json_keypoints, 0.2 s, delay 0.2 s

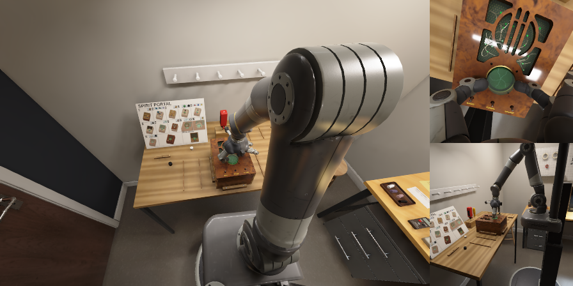R 457 11 154, 10 0 -100, 31 -95 3, 49, tips 0 -38 161, 30 126 156, 0 34 161, -30 126 156. Base. Head -5 50. Camera 16 150 823, 63 -6 -77, -9 -100 0
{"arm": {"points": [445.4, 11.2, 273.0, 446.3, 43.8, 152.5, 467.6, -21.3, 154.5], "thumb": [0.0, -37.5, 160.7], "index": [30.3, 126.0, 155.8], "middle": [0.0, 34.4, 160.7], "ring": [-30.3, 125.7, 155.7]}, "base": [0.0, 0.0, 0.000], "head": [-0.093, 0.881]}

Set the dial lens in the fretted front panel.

{"arm": {"points": [445.3, 11.1, 270.9, 448.5, 37.0, 150.8, 465.1, -13.8, 152.2], "thumb": [0.0, -31.3, 158.5], "index": [30.3, 126.1, 155.7], "middle": [0.0, 25.7, 157.6], "ring": [-30.3, 125.9, 155.4]}, "base": [-0.1, 0.0, 0.000], "head": [-0.094, 0.881]}
